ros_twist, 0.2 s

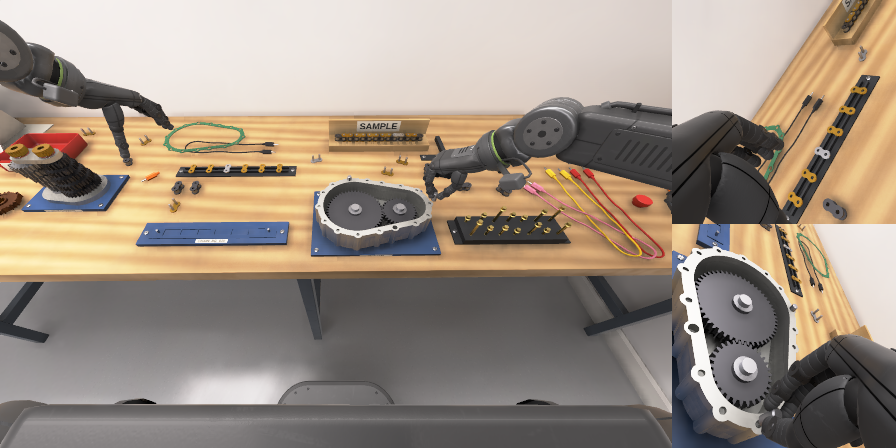R 486 -206 982, 1 0 -100, 56 83 0, 2, tips 13 31 104, 20 46 105, 5 46 105, -8 34 49, -18 34 44. L 542 359 1073, 0 0 -100, -92 39 0, 81, tips 13 10 103, 18 -89 104, 3 -90 105, -11 -90 102, -24 -88 86. Base. Head 0 53. Camera 128 0 1351, 60 0 -80, 0 -100 0

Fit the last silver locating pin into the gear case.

right_twist: {linear: {x: -0.120, y: 0.176, z: 0.014}, angular: {x: 0.01, y: 0.00, z: 0.33}}
right_gripper: {position: 0.001}
right_thumb: {thumb_x: 0.000, thumb_y: 0.000, thumb_z: 0.000}
right_index: {index_x: -0.001, index_y: -0.007, index_z: -0.003}
right_middle: {middle_x: 0.000, middle_y: 0.000, middle_z: 0.000}
right_ring: {ring_x: 0.000, ring_y: 0.000, ring_z: 0.000}
right_little: {little_x: -0.001, little_y: 0.005, little_z: -0.004}
left_twist: {linear: {x: 0.000, y: 0.000, z: 0.000}, angular: {x: 0.00, y: 0.00, z: 0.00}}
left_gripper: {position: 0.081}
left_thumb: {thumb_x: 0.000, thumb_y: 0.000, thumb_z: 0.000}
left_index: {index_x: 0.000, index_y: 0.000, index_z: 0.000}
left_middle: {middle_x: 0.000, middle_y: 0.000, middle_z: 0.000}
left_ring: {ring_x: 0.000, ring_y: 0.000, ring_z: 0.000}
left_little: {little_x: 0.000, little_y: 0.000, little_z: 0.000}
cmd_vel: {linear: {x: 0.000, y: 0.000}, angular: {z: 0.00}}
head: {pan: 0.00, tilt: 0.00}
